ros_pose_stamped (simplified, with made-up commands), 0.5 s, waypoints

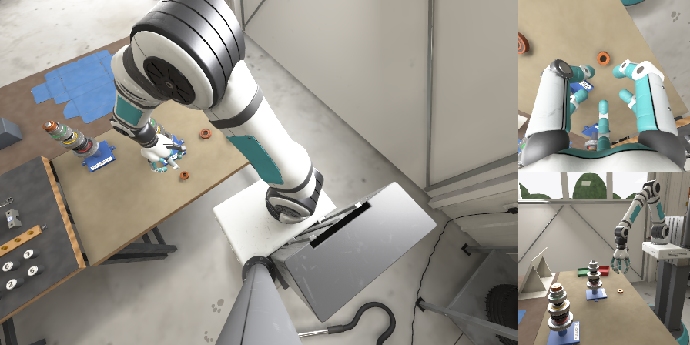R 459 279 970, 0 0 -100, 6 100 0, 56, tips 0 -36 147, 34 -11 147, 21 29 147, -21 29 147, -34 -11 147. Base. Camera -10 158 1644, 32 -21 -92, -53 -85 0
pose: {position: {x: 0.4586, y: 0.2795, z: 0.9697}, orientation: {x: -0.032, y: -0.999, z: 0.002, w: 0.001}}
gripper: {position: 0.0561}
thumb: {thumb_x: 0.0000, thumb_y: -0.0358, thumb_z: 0.1465}
index: {index_x: 0.0341, index_y: -0.0111, index_z: 0.1469}
middle: {middle_x: 0.0208, middle_y: 0.0295, middle_z: 0.1468}
ring: {ring_x: -0.0213, ring_y: 0.0293, ring_z: 0.1469}
little: {little_x: -0.0343, little_y: -0.0111, little_z: 0.1468}
base: {forward: 0.0000, left: 0.0000, turn_left: 0.000}

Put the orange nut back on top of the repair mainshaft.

pose: {position: {x: 0.4589, y: 0.2789, z: 0.8157}, orientation: {x: -0.034, y: -0.999, z: 0.001, w: 0.000}}
gripper: {position: 0.0562}
thumb: {thumb_x: 0.0000, thumb_y: -0.0358, thumb_z: 0.1463}
index: {index_x: 0.0349, index_y: -0.0107, index_z: 0.1468}
middle: {middle_x: 0.0208, middle_y: 0.0297, middle_z: 0.1468}
ring: {ring_x: -0.0213, ring_y: 0.0295, ring_z: 0.1469}
little: {little_x: -0.0337, little_y: -0.0106, little_z: 0.1465}
base: {forward: 0.0000, left: 0.0001, turn_left: 0.000}
